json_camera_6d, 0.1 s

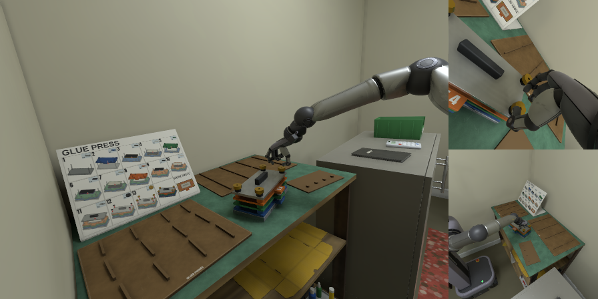R 201 61 746, 10 97 23, -71 -9 70, 20, tips 14 17 90, 14 62 91, 6 37 62, -9 34 55. Base. Camera 366, -10 -97 -24
{"arm": {"position": [0.201, 0.061, 0.746], "rotation": [-0.699, 0.232, -0.676, -0.708, -0.095, 0.700], "gripper": 0.020, "thumb": [0.014, 0.017, 0.090], "index": [0.014, 0.062, 0.091], "middle": [0.006, 0.037, 0.062], "ring": [-0.009, 0.034, 0.055]}, "base": [0.000, 0.000, 0.000]}

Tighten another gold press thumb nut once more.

{"arm": {"position": [0.218, 0.075, 0.760], "rotation": [-0.649, 0.238, -0.723, -0.755, -0.078, 0.651], "gripper": 0.020, "thumb": [0.014, 0.016, 0.091], "index": [0.014, 0.062, 0.091], "middle": [0.006, 0.037, 0.062], "ring": [-0.009, 0.034, 0.055]}, "base": [0.000, 0.000, 0.000]}
